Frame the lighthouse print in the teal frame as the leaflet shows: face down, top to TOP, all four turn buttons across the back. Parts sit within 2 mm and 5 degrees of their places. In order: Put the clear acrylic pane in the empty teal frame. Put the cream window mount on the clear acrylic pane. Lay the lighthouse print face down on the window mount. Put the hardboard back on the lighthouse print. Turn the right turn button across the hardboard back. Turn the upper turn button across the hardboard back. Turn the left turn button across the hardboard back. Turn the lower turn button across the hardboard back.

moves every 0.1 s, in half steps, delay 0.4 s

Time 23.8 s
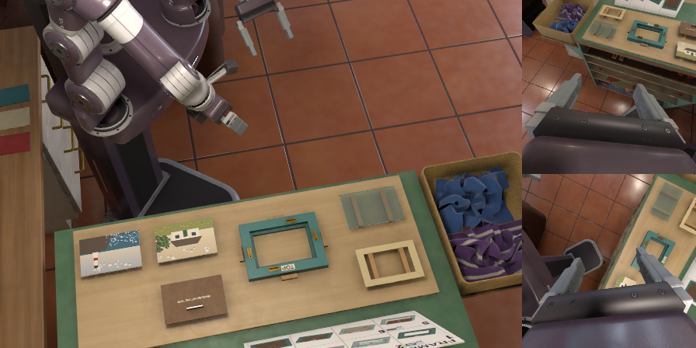C561 R486799451534591526571494430094e418703461 L514817522542563434410516459094e476714555

hold
L500498500 B500501497
B500505490
B501510479
R499498503 B502515468
B502519458
B503523449
B504527441
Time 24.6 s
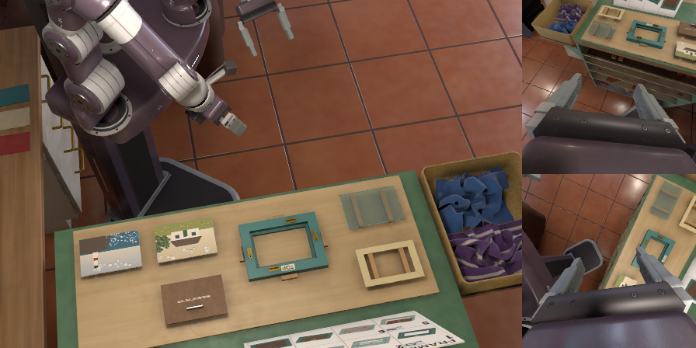C561 R485799451534591525569494428094e418703463 L514817520540563433409516461094e478713555

B504530434
B505533427
B505535423
B506537420
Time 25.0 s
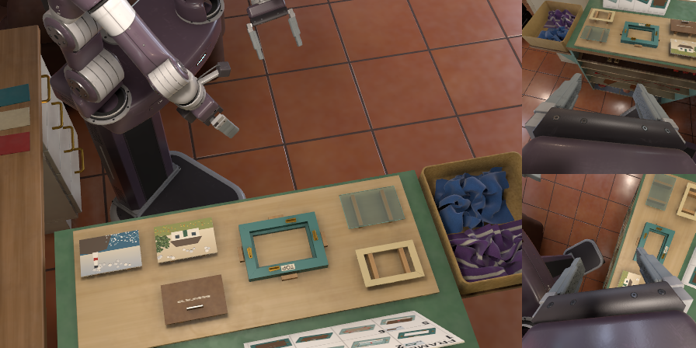C561 R481799450537591520559494420094e416703469 L520817516532563429405516472094e485713554

B506538418
B506538417
B506536419
B505535422
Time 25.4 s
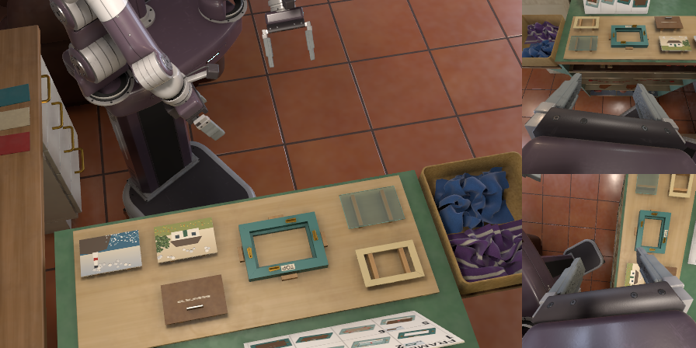C561 R476799450541591512541494409094e416703482 L527817506515563424402516493094e501713551

B505534426
B504531431
B504528438
B503525447
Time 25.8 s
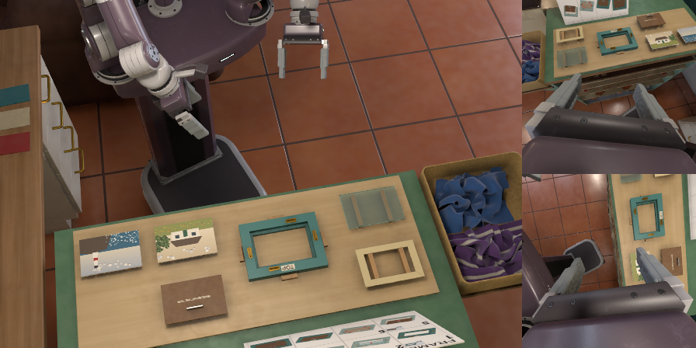C561 R469799452542591501515494401094e420703500 L533817492495563422403516520094e522713541

B503521456
B502516465
B501511475
B501506486
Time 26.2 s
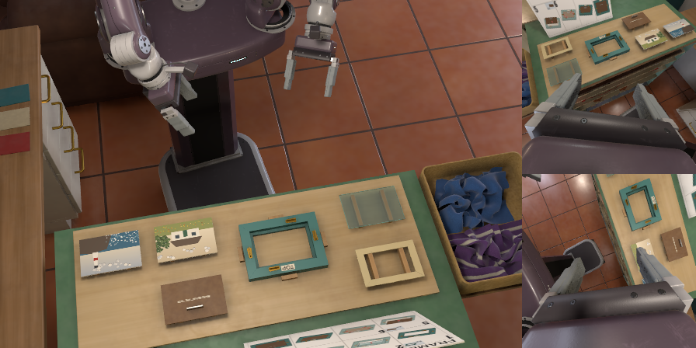C561 R465799454542591494498494400094e423703508 L534817482482563424408516536094e530713534

hold
hold
hold
hold
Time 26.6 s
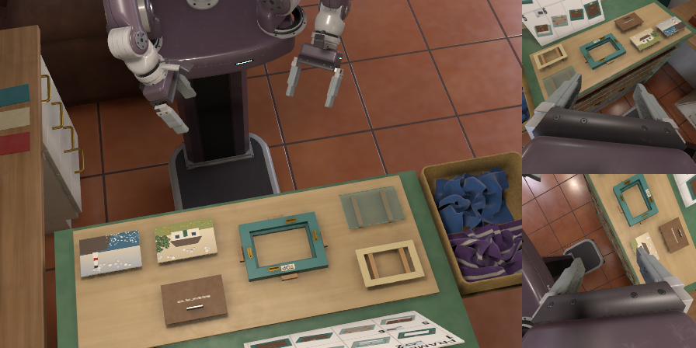C561 R463799455541591490489494401094e427703514 L535817477474563427412516544094e537713527

hold
R491498473486506504500 L509516515511500496500
R479494438472514508500 L517536532523498491500
R465484407458522511500 L526552550535496484500
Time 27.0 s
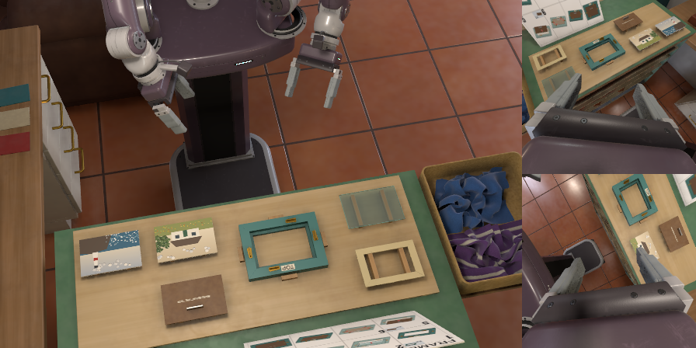C561 R462799455541591490489494401094e427703514 L534817476475563427412516544094e537713527

R452476389449526517500 L532560565544496480500
R433476389446532519500 L537558576548496478500
R416484399448534522500 L539552584549494480500
R397496418452526533500 L542544589550494479500
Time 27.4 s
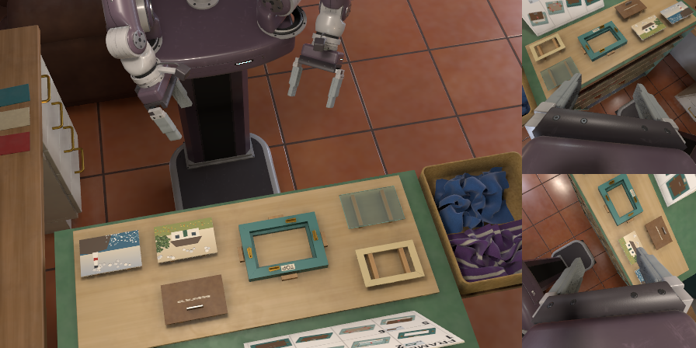C561 R458798443535589471481476405094e427703514 L538823482480574436412515545094e537714527

R385508437458516546500 L543540591550496479500
R387518456468500559500 L543534591550496479500
R395526470479486569500 L541530592550496479500
R415530479488474573500 L544522592551500481500
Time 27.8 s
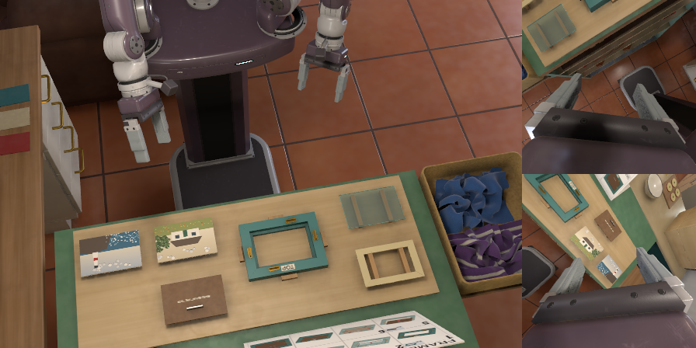C561 R442795422511576436472441424094e428704511 L546835499493593464412512547094e538714527

R437534484491464571500 L546516596553502480500
R466536486495454566500 L551512593553506480500
R487538487497448560500 L559508581549510477500
R503544489498444555500 L574508544534516470500
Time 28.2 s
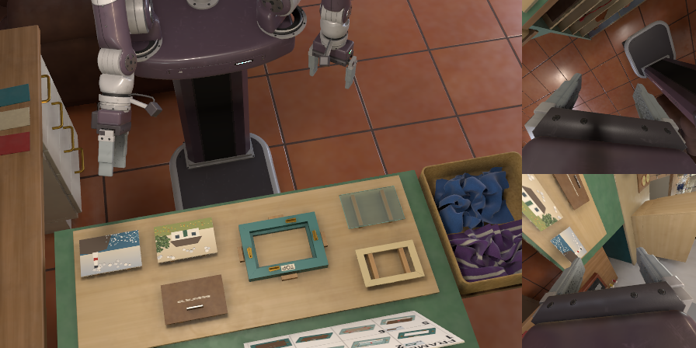C561 R421799415486563424510424435094e427707501 L555841518507600497413508549094e539716526

R510550494500442554500 L587508501515522463500
R506552499498444555500e478538452 L586508464496524463500e504534491
R498552501497446558500 L577508442484524465500
R495552503497450558500 L563512422474524472500
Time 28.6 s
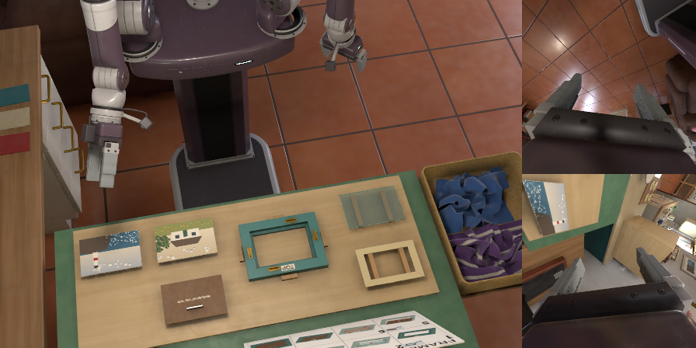C561 R417806412488556418557436448094e426711492 L566844533521594525416503555094e543720524

R494552506496450559500 L549510412468526477500e506526494
R494554509494450560500 L536512406465528484500
R495554508494450560500e471550464 L526514400463528489500e529526482
R494554509492452561500 L519516400464530491500
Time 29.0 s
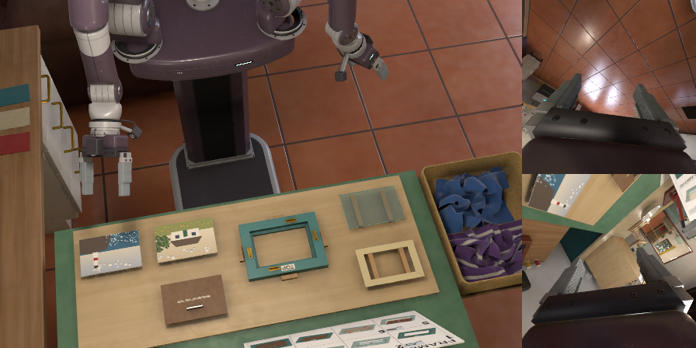C561 R418818412500553415593468480094e421719481 L583846524547587516430525566094e543728523

R493552511491452562500 L511516398464534494500e543534474
R492552514488454561500 L502516398465536496500
R491552512488454561500 L492516397464536498500
R487552513486456562500 L481516399463536501500
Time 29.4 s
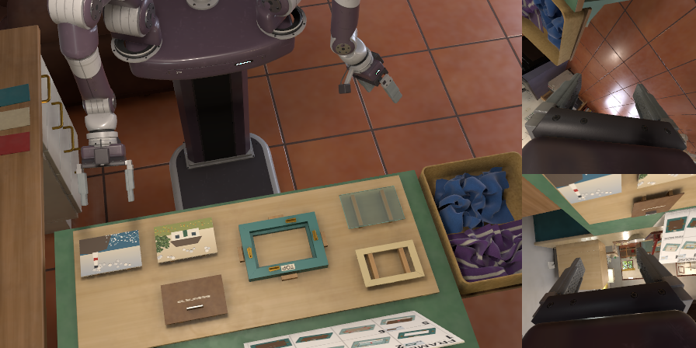C561 R417829413509552415598511517094e415729472 L590849505556582487447548569094e545734521

R484550512483456564500 L472512403463538504500
R482548513480458564500 L464512405464540506500
R479546512480462564500 L459512408464542506500
R477542509483468561500 L459510417464540503500
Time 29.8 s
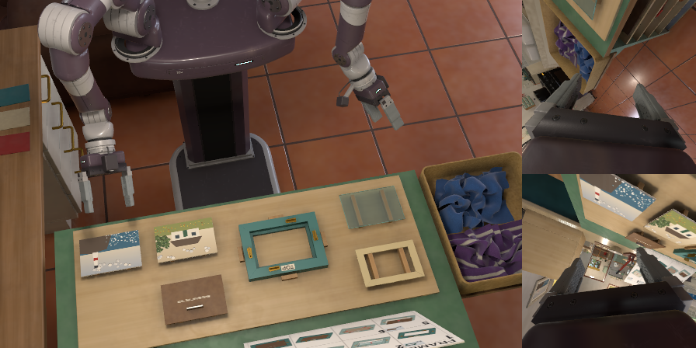C561 R415842415516550415567558546094e406744465 L590853480550572451467568566094e554744514

R477536509485474556500 L464508428466536502500
R481528507486480543500 L471506445471530499500
R485520507491486531500 L480502463479522496500
R491510505494494518500 L489500481487512498500
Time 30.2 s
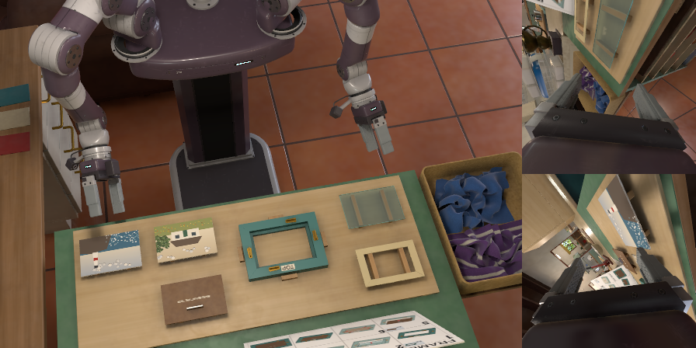C561 R411852417519546413519585549094e398756464 L583856461530557424482582554094e559755510

R498502504499498505500
R499498503
hold
hold
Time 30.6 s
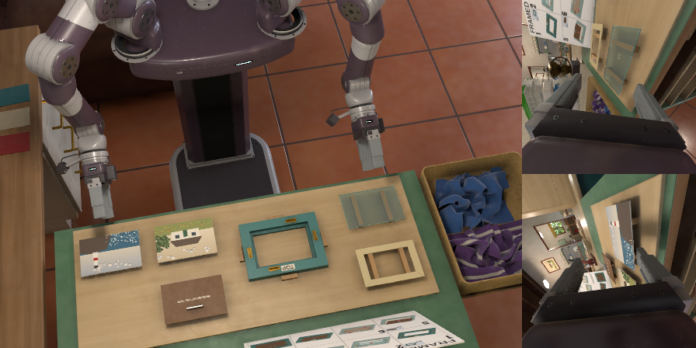C561 R408857418517544412492590543094e395763465 L579857452518544412491590544094e562763507

hold
hold
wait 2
R500496504 L499496503
hold
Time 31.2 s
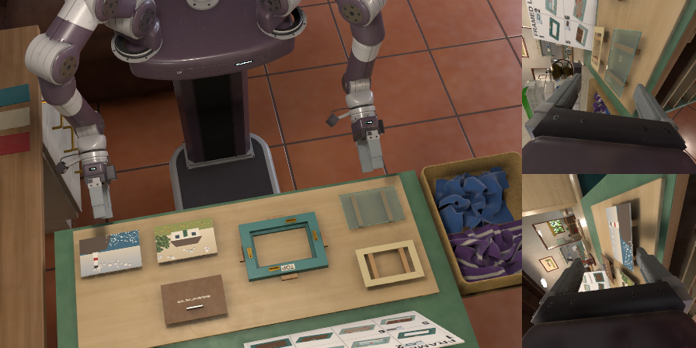C561 R408857418517544412492590543094e395762465 L579857452517544412491590543094e563764507

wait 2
L482508494489502497460
L468520489477502493460
L473530490472500492460
L490532495471500494476
L499532494472500496500
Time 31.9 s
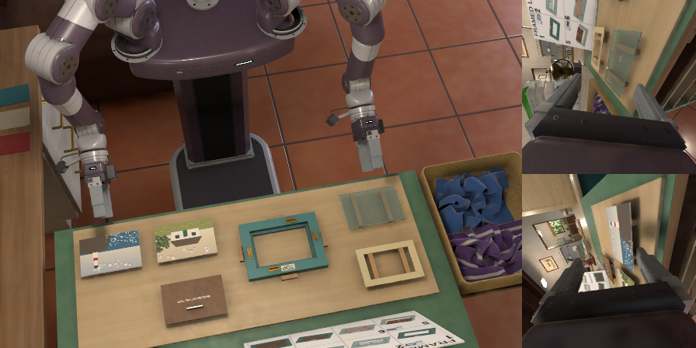C561 R408856418517544412492590543094e395762465 L578857451517543411491590542093e563766507

L504530491474498495500
L503524486481498495500
L504518484489500497500
L504510479495500499500
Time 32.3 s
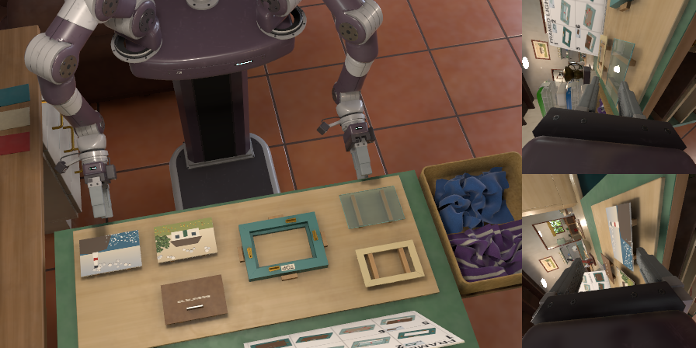C561 R408857418517544412492590543094e395762465 L574862449518527405496596526030e563779505

L504504479
L503500482
L503498489
L501498495
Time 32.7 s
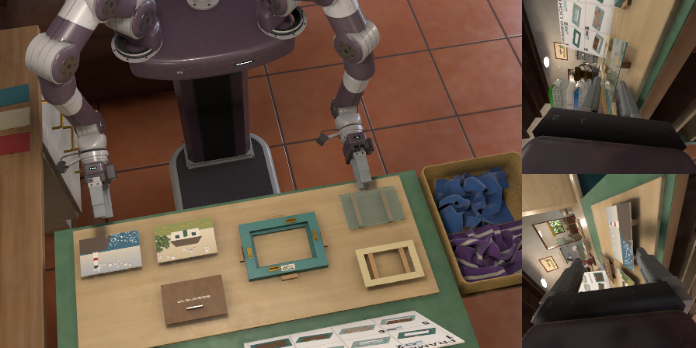C561 R408856418517544412492590543094e395762465 L575868445518512402498599512030e562794503

hold
hold
hold
hold
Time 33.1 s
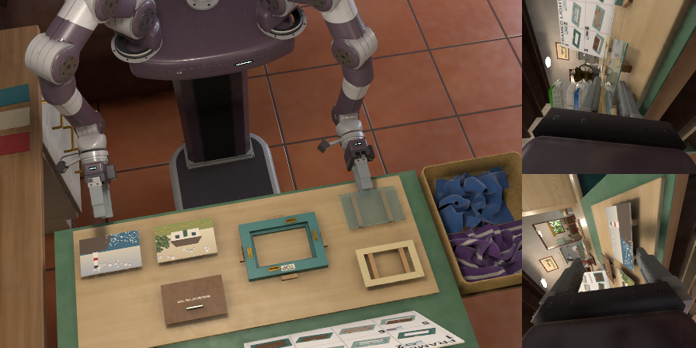C561 R408856418517544412492590543094e395762465 L576869441519512402498599512030e561794501

L501498502500500500470
hold
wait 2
L498486501
L498464501
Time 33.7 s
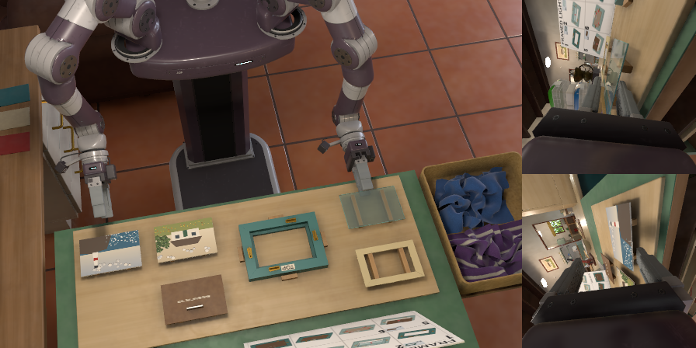C561 R408856418517544412492590543094e395762465 L576869441519512403498599512012e561794501

L481456495502500499500
L449462482505500501500
L423472469508500502500e434458460
L411480465508500502500
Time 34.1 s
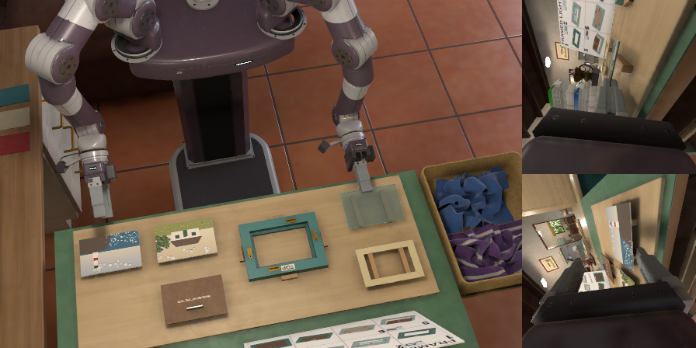C561 R408856418517544412492590543094e395762465 L576868441519512403498599512001e561793501

L408484464507502500500
R499500503 L408488464508502502500
L410490463508500502500
L408494464510500501500
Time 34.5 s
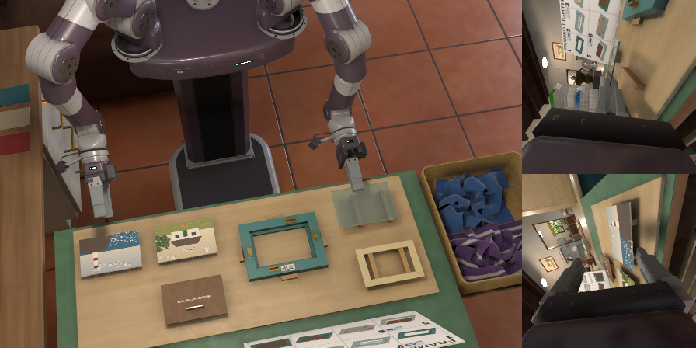C561 R408856418517544412492590543094e395762465 L566860437519516403497599516001e554783496

L408496464510502501500
L408498464509502504500
L413500464508500502500
L419500467508500502500
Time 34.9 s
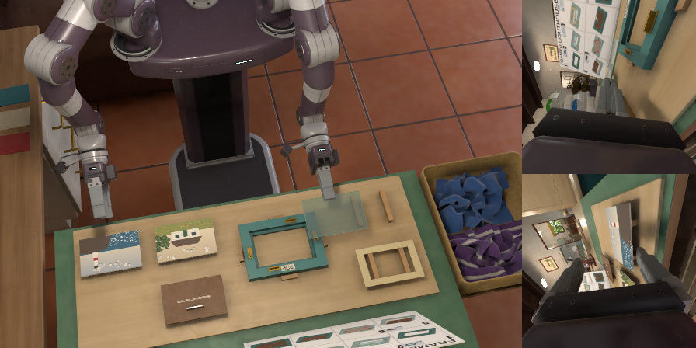C561 R408857418517544412492590543094e395762465 L547858429519523404496597522001e535777487

L433500475508502502500
L449500482505502501500
L469500488
hold
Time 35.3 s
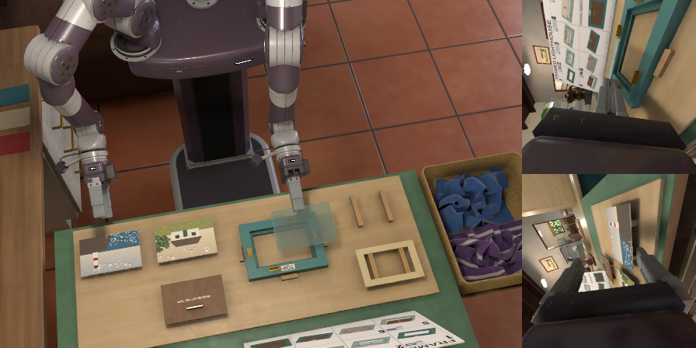C561 R408857418517544412492590543094e395762465 L525858420518530406494595530001e513773483

L498498501
L502498503501500502500
hold
L501498502500500500500
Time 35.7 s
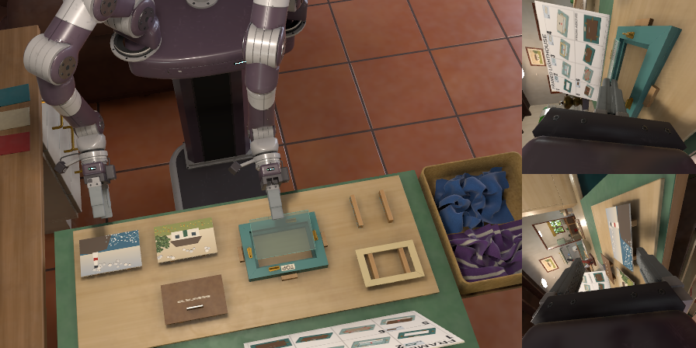C561 R408857418517544412492590543094e395762465 L515858416518533407494594533001e507772482

hold
hold
hold
hold
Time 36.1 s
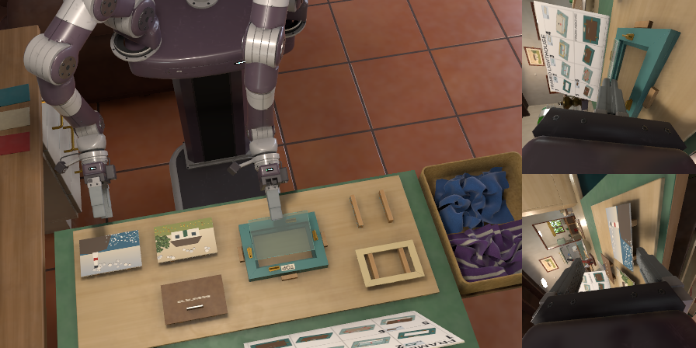C561 R408857418517544412492590543094e395762465 L515858416517534408493594533001e507772483

hold
hold
L502498503
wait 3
L503508498
L506520494497500499500
L506524494496500500500
L504520495496500500500
L502516496
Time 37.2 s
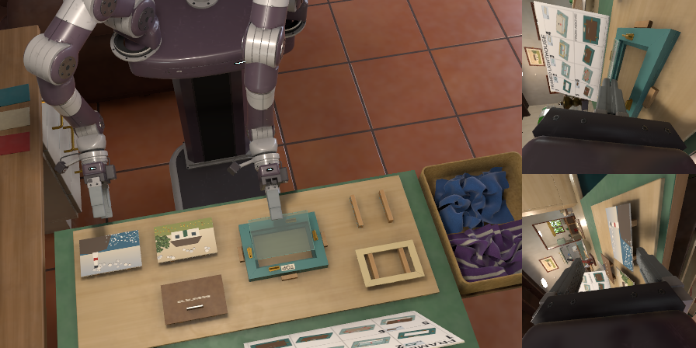C561 R408857418517544412492590543094e395762465 L515859416517534408493594533001e507772482

L502516499497500499500
L502512499495500499500
L502510499
hold
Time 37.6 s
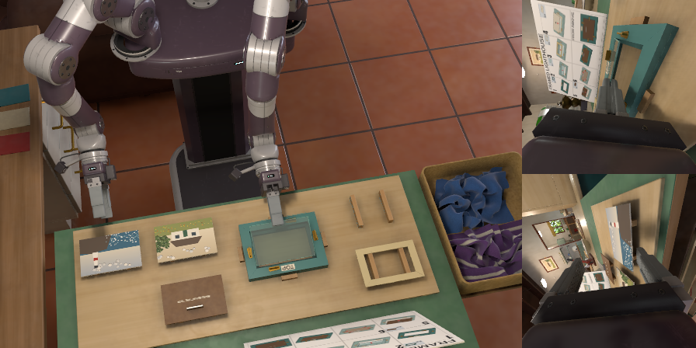C561 R408857418517544412492590543094e395762465 L516864414518532407494595531001e508779481

L501500502500500500514
L502498503
hold
hold
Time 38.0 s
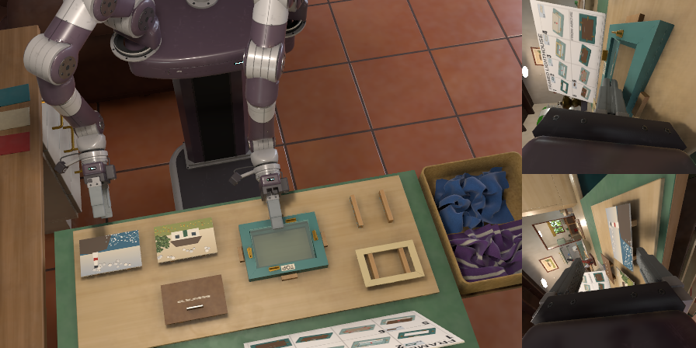C561 R408857418517544412492590543094e395762465 L516867414518529406494596529001e508782480

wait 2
L501500502514500503500
L500500504527500507500
L500500507535500507500
L500500507537500508500
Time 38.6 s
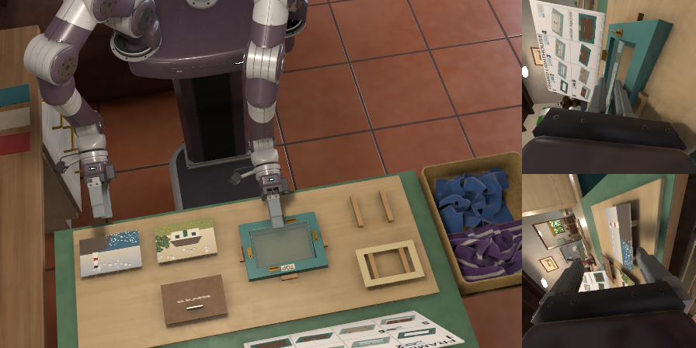C561 R408857418517544412492590543094e395762465 L516867414518530406494596529015e508782481

L501500506539500507500
L500498507537500508500
L501496509535500507500
L502492511530498507500
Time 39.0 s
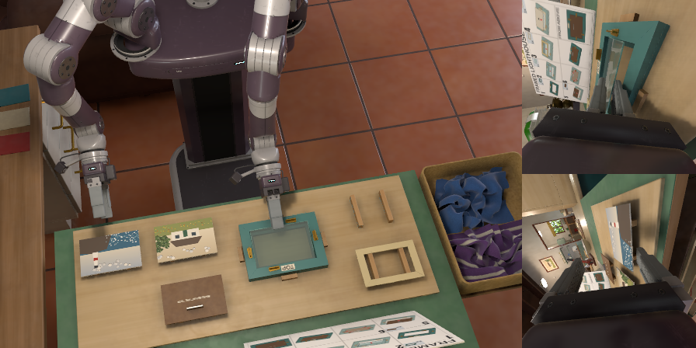C561 R408857418517544412492590543094e395762465 L516867414516548414491588547015e509771480

L506472510527496510500
L516456507524492516500
L540462490522484529500
L562478474523476538500
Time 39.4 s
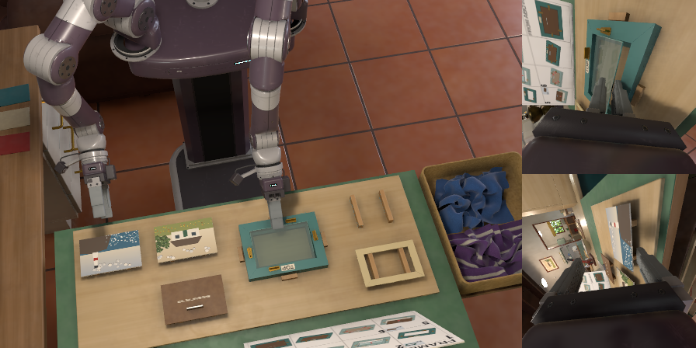C561 R408857418517544412492590543094e395762465 L516867416513569429487573567015e511761479

L573486470519462535500
L573490477515452528521
L563492481511446526500
L559492481508444525500
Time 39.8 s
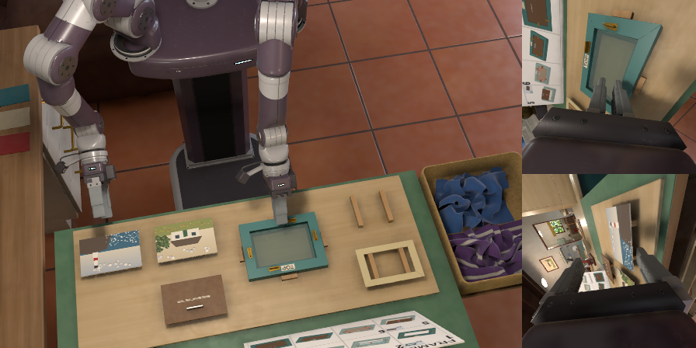C561 R407857419518544412492590543094e395762465 L521860415506581442470557577015e520753481

L560496483505444523500
L562498483501444521500
L563500485496444521500
L562500486494442520500
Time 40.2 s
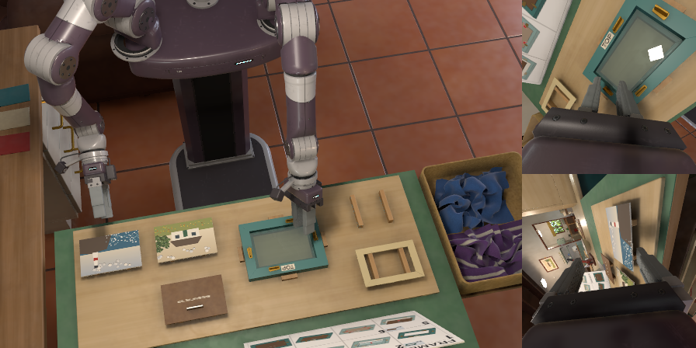C561 R408857418517544412492590543094e395762465 L533858410505588452439541568036e526753479

L562502486491442520500
L560504487488446519500
L554504489487458517500e529518499
L547504493486470515500
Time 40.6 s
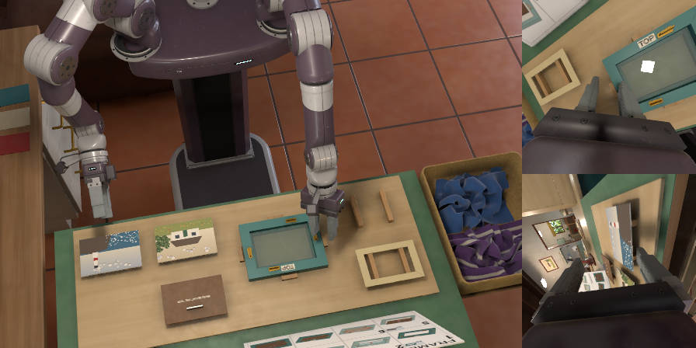C561 R408857418517544412492590543094e395762465 L547858405509590457408524532036e534753472

L543504493485478514500
L535502495485480514500e520534525
L531502498487482513500
L522502498491488508500
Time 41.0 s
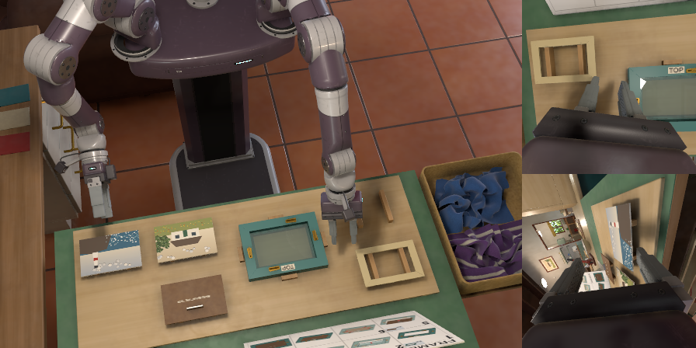C561 R408857418517544412492590543094e395762465 L558859402512588454401513499036e538756471

L511500498495494503500
hold
hold
hold
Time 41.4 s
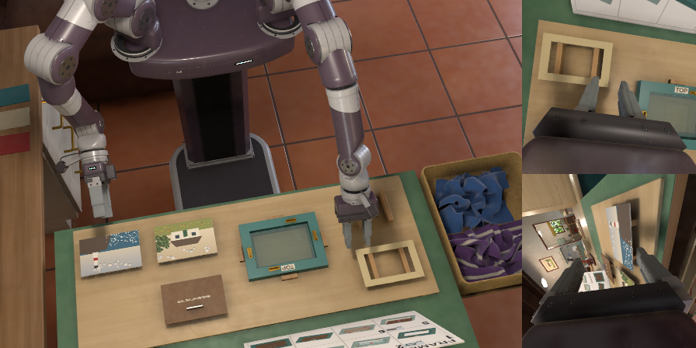C561 R408857418517544412492590543094e395762465 L566860400510584447402501482036e543764477

hold
hold
L503508493
L504518484
L505524478
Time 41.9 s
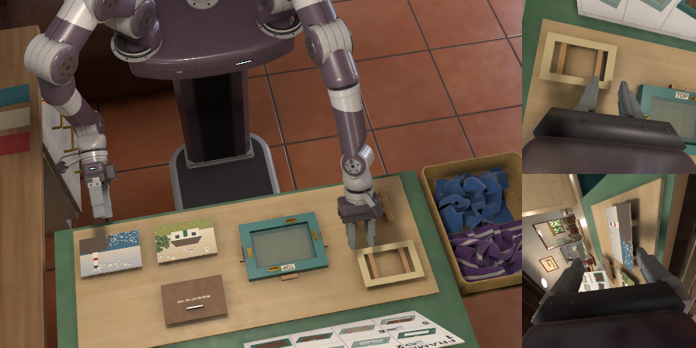C561 R408857418517544412492590543094e395762465 L567861400511583446402500480036e543765478

L505524478
L503522482
L502518487
L502514492
L501510495
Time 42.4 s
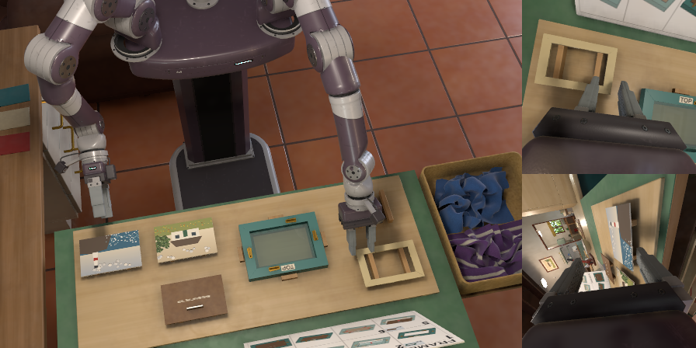C561 R408857418517544412492590543094e395762465 L568865396510584446402500481036e544769473

L501504497
hold
hold
hold
